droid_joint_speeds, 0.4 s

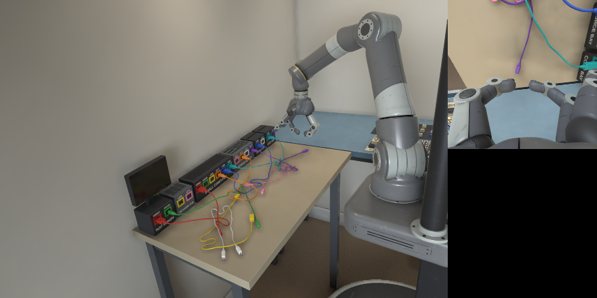R joints 58 25 32 99 -34 69 -32, 523 -288 88, 2 -1 -100, 99 -11 2, 24, tips 0 -25 158, 30 124 158, 0 22 160, -30 125 156. Torso joints 606. Base. Camera -143 940 653, 63 -67 -40, -76 -64 -13

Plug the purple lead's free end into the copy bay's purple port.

[-0.05, 0.07, -0.12, 0.19, 0.08, -0.33, 0.48, 0.84, 0.000, 0.000, 0.000, 0.000, 0.000, 0.000, 0.000, 0.000, 0.000, 0.000, 0.000, 0.000, 0.000, 0.000, 0.000, 0.000]
